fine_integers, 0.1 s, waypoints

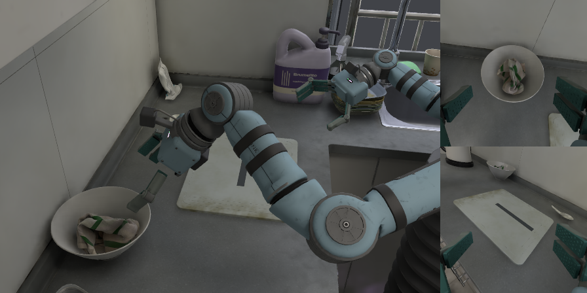R 535 87 118, 18 90 -41, 97 -9 23, 120. L 451 615 192, 48 46 -75, 76 -64 9, 120. Camera -118 853 680, 67 -48 -57, -58 -81 1
53475,8750,11841,-15394,-16254,-12287,11967,45093,61467,19181,-24654,-12088,-9969,12000

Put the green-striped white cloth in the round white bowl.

done
